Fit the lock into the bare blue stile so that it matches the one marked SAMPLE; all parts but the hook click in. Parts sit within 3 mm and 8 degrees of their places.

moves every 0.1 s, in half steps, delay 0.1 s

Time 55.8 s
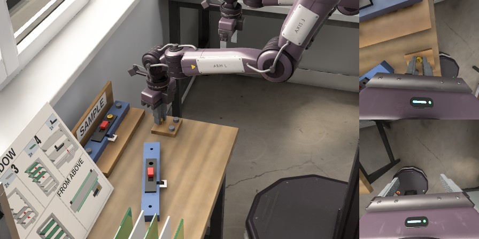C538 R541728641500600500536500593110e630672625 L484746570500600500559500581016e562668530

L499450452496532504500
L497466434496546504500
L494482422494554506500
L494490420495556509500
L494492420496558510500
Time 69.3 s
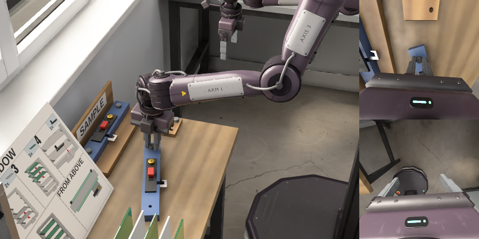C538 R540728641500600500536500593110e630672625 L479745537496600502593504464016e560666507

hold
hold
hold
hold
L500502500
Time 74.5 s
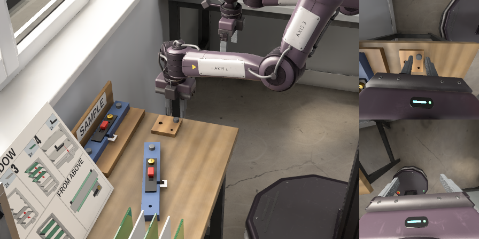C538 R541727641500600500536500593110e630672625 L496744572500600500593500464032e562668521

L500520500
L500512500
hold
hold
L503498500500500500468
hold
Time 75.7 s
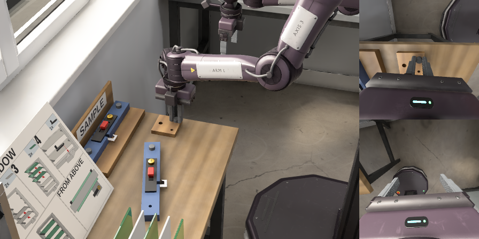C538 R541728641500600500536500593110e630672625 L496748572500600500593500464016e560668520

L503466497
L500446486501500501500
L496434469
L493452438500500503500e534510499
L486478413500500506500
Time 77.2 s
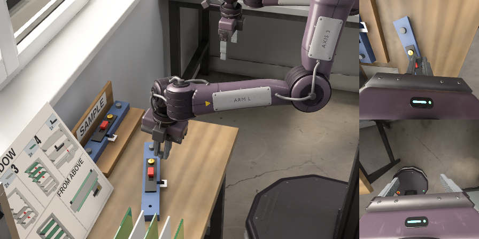C538 R541727641500600500536500593110e630672625 L487735517488599505593513465016e574669500

L485498403502500507500
L485500403502500507500
L488512414
L491524431502498504500
L493528461e494494489
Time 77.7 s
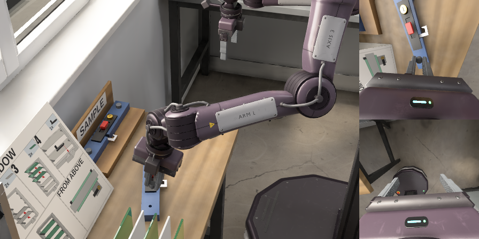C538 R540727641500600500536500593110e630672625 L482736488482598507592519465016e572663488

L500528486
L501516499499500501500
L503506500
hold
hold
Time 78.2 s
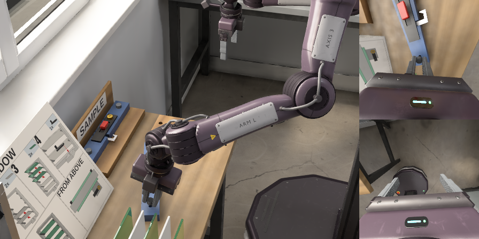C538 R540727641500600500536500593110e630672625 L481742482481598508592521465016e571663486

hold
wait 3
L503498503
L502498504
hold
hold
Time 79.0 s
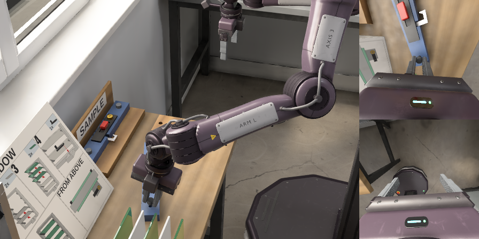C538 R540727641500600500536500593110e630672625 L481742482481598508592521465016e571663486

hold
L503500503
L503504503500502500500
L501504501
L500502500
L504502501
L506500500499500499500
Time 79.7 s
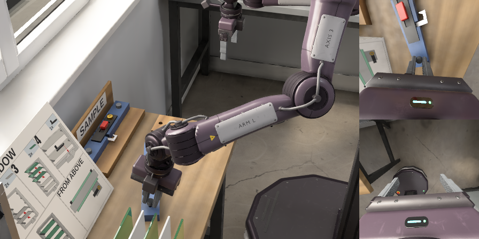C538 R540727641500600500536500593110e630672625 L481744483481598508591521465016e571662486

L506502500494500489500
L501504501491500478500
L500504503491500475500
L499500501492500479500
L501498501495500487500
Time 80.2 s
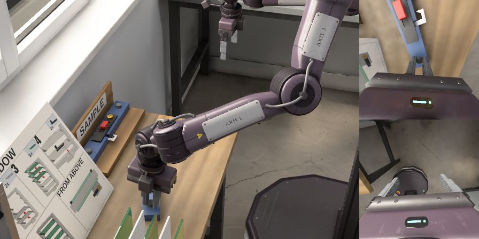C538 R540728641500600500536500593110e630672625 L481745483494600502593506464016e562661488

L501496501
hold
hold
hold
L501504501
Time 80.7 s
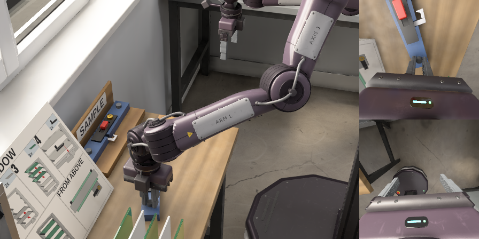C538 R541727641500600500536500593110e630672625 L481745483500600500593500464016e558660489

L501508501
L503510500
L503514500
L503516500
L503518500
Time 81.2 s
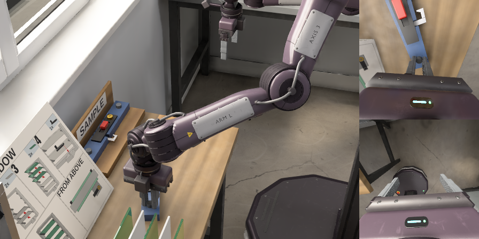C538 R541727641500600500536500593110e630672625 L481745483500600500593500464016e558659489

hold
hold
L503508500
L503500500
L503494500
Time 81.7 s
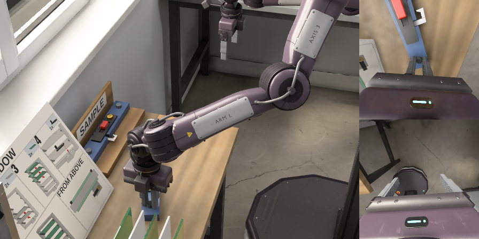C538 R541728641500600500536500593110e629672625 L481746483500600500593500464016e557659489

L503488500
L504486501
hold
hold
hold
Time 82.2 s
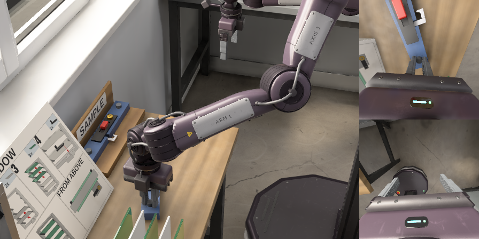C538 R541727641500600500536500593110e630672625 L481744483500600500593500464016e558660488

L501496501500500500500
L501496501
hold
L501500501
L501502501
L501502501
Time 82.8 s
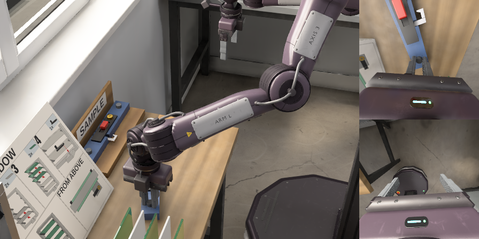C538 R540727641500600500536500593110e630672625 L481745483500600500593500464016e558660489

L504502501500500500513
L504502501
hold
hold
hold
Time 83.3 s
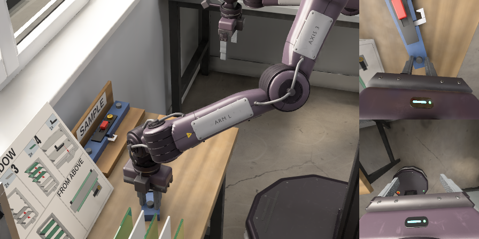C538 R541727641500600500536500593110e630672625 L481746483500600500593500464029e558660489

hold
L503496500
L503486500
L504472501
L514454508e512510511
L527442512e520518519
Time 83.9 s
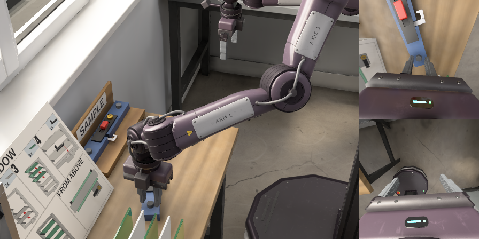C538 R540727641500600500536500593110e630672625 L481742483500600500593500464029e558660488

L550446520e533528537
L566456527500500500500e540542580
L567466525500500500500e536544625
L563474521e525530634
L554482518e518514603
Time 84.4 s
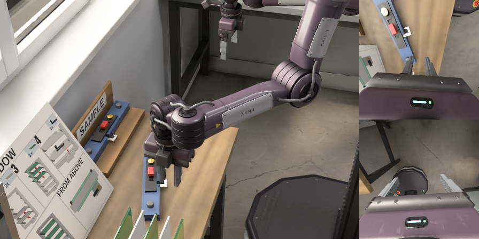C538 R541727641500600500536500593110e630672625 L495729488499600500593501464029e568669506

L538486512e516506562
L521492507e509502531
L509496503e502500510
hold
hold
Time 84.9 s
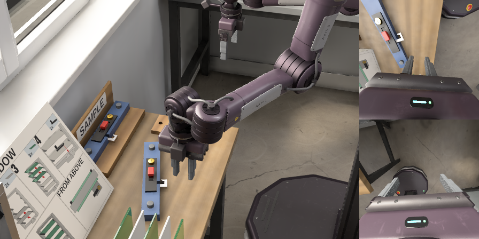C538 R540727641500600500536500593110e630672625 L502727490500600500593500464029e572671523

hold
hold
hold
hold
hold
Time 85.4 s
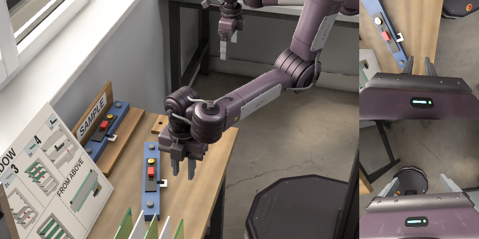C538 R540727641500600500536500593110e630672625 L502727490500600500593500464029e572671523

hold
hold
hold
hold
hold
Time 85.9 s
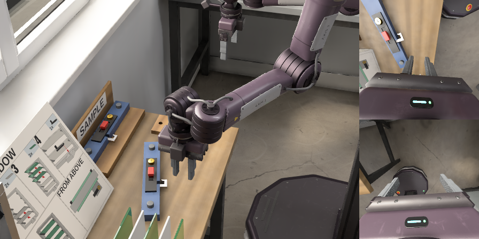C538 R540727641500600500536500593110e630672625 L502727490500600500593500464029e572671523

done
